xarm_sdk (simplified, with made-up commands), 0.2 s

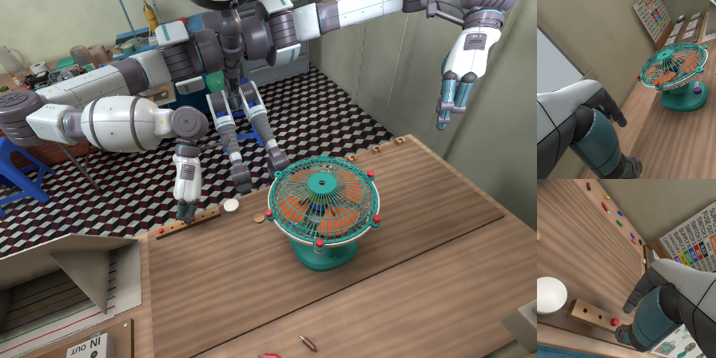R 624 -315 864, -4 -38 -93, 96 -27 7, 11, tips 21 36 154, 23 81 155, 9 54 93. L 782 320 1062, 12 -12 -99, -70 70 -17, 38, tips 22 -18 153, 22 -98 155, 9 -54 92. Base. Camera 1143 -180 1454, -67 14 -73, 35 93 -13
right.set_servo_cartesian([623.8, -314.8, 863.8, 175.9, 21.9, 73.0])
right.set_gripper_position(81)
right.move_thumb(21.2, 35.5, 153.7)
right.move_index(23.0, 80.6, 155.0)
right.move_middle(8.7, 54.0, 93.1)
left.set_servo_cartesian([781.6, 319.8, 1061.6, -170.3, -0.1, -135.1])
left.set_gripper_position(272)
left.move_thumb(21.6, -17.6, 153.1)
left.move_index(21.5, -98.1, 154.7)
left.move_middle(8.9, -54.2, 92.4)
base.move(0.0, 0.0, 0.0)

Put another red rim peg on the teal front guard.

right.set_servo_cartesian([623.8, -314.9, 849.8, 175.8, 22.1, 73.0])
right.set_gripper_position(80)
right.move_thumb(21.4, 35.5, 153.7)
right.move_index(22.6, 80.8, 154.9)
right.move_middle(8.7, 54.0, 93.2)
left.set_servo_cartesian([781.6, 319.8, 1061.7, -170.3, -0.1, -135.1])
left.set_gripper_position(273)
left.move_thumb(21.8, -17.9, 153.0)
left.move_index(22.0, -98.1, 154.8)
left.move_middle(8.9, -54.2, 92.5)
base.move(0.0, 0.1, 0.0)
